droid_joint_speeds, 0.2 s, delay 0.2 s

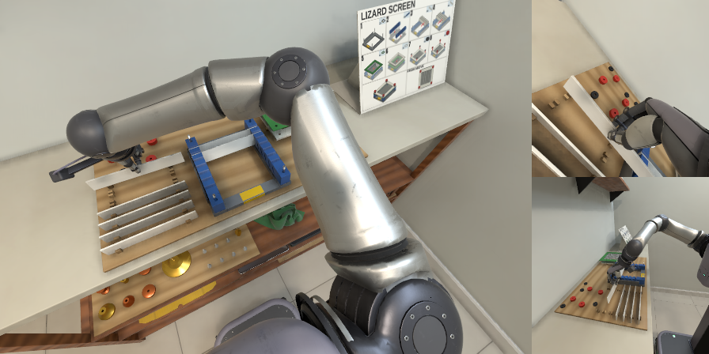R joints 117 9 66 89 -98 -65 84, 535 96 990, -4 0 -100, 100 0 -4, 0, tips 13 33 104, 19 45 105, 5 45 105, -8 34 49. Torso joints 754. Base. Head -27 56. Camera 115 -32 1415, 51 -25 -82, -45 -89 0

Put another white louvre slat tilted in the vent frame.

[-0.05, 0.46, 0.00, -0.07, 0.36, -0.10, -0.66, 1.00, 0.000, 0.000, 0.000, 0.000, 0.000, 0.000, 0.000, 0.000, 0.000, 0.000, 0.000, 0.000, -0.002, 0.000, 0.000, 0.00, 0.00, 0.00]
